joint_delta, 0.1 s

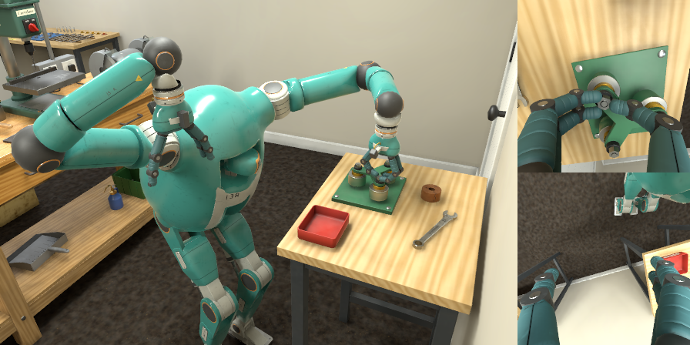R joints 171 103 -95 123 137 -115 -28, 280 -299 1161, 0 0 -100, 0 100 0, 126, tips 0 -75 146, 12 74 147, -12 74 147. L joints 104 81 -68 111 -79 92 -123, 471 258 934, -1 1 -100, -100 -4 1, 8, tips 0 16 129, 12 -10 131, -12 -9 130. Torso joints 401. Base. Camera 957 -748 1591, -61 62 -50, 73 68 -5

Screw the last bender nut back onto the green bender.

R499501499501499501499500 L486493517500495510210492t500494497i500508496m500506497 B500500500
